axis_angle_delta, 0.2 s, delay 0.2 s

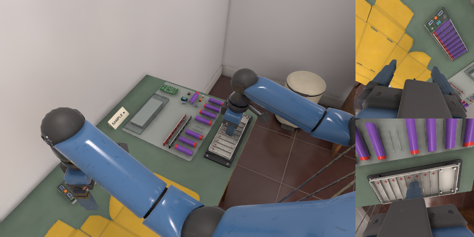R 306 -274 32, 5 0 -100, -13 -99 0, 0. L 571 110 148, 0 0 -100, 33 -94 0, 94. Camera 261 310 717, 26 -62 -74, -93 -35 -3

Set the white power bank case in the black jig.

right position: -0.2 0.0 -0.5; rotation: 0.26 0.97 -0.05 0.6; gripper: 0.0
left position: 0.0 0.0 0.0
